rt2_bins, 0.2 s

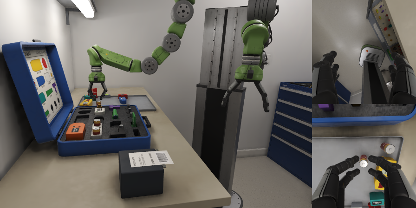R 350 -582 929, -1 0 -100, 71 -70 -1, 21, tips 19 -18 147, 18 19 147, -18 18 146, -18 -18 147. L 370 229 1026, 0 0 -100, 19 -98 0, 126, tips 18 74 147, 18 -74 147, -18 -74 147, -18 74 147. Base. Camera 1199 364 1225, -82 -52 -26, -54 84 3

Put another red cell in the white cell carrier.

0 127 127 126 128 128 128 213 128 128 128 128 128 128 128 128 128 128 128 128 128 128 128 128 128 128 0 128 128 128 128 128 128 128 128 128 128 128 128 128 128 128
